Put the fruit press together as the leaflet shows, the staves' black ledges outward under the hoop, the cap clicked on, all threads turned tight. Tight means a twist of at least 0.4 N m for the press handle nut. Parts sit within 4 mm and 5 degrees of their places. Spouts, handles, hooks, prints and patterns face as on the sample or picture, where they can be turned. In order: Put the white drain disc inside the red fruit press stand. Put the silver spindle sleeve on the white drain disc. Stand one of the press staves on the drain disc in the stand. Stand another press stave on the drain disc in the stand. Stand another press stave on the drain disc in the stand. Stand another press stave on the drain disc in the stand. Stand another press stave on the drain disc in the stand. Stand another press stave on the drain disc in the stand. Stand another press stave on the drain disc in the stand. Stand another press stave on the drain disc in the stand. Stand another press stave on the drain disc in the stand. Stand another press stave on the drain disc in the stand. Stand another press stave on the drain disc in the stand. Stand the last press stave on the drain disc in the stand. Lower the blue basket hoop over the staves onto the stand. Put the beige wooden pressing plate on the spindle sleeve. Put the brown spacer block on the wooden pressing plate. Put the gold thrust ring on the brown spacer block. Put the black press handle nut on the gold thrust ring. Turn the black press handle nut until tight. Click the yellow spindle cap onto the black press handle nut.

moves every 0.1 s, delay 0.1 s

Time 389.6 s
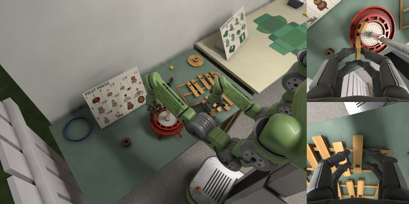C556 R600801441502600501409502458036t518474647i518526647m482526647r482474647e655748388 L502756411502600499600498509006t518511646i518489646m482495645r482505645e553705354

R501507499500501500500 L504506503500497503500
Re500491500
R500501499
hold
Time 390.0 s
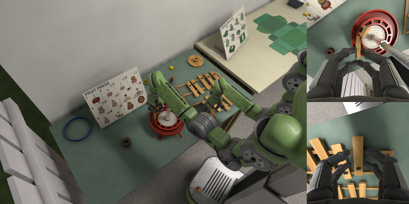C556 R600802441502600501409502459036t518474647i518526647m482526647r482474647e655748388 L503757411500600499599500511006t518511646i518489646m482495645r482505645e554706355

hold
hold
Re501491499 L501500500
Re501491499
R501501499e501493499 L501500500
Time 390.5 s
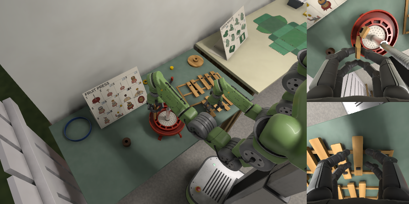C556 R600802441502600501409502459036t518474647i518526647m482526647r482474647e655748388 L503757412500600499599500511006t518511646i518489646m482495645r482505645e554706355

hold
hold
R501506500 L505503499
R500512500500500501500 L508505499500499501500
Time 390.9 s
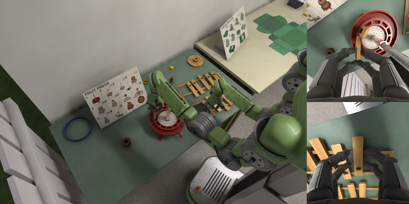C556 R600804441502600501409502459036t518474647i518526647m482526647r482474647e656748388 L504757412500600499599500511006t518511646i518489646m482495645r482505645e554706355

R500516500 L506506499
R501517500 L502507499
R501515500 L500508499
R500511501 L500509499
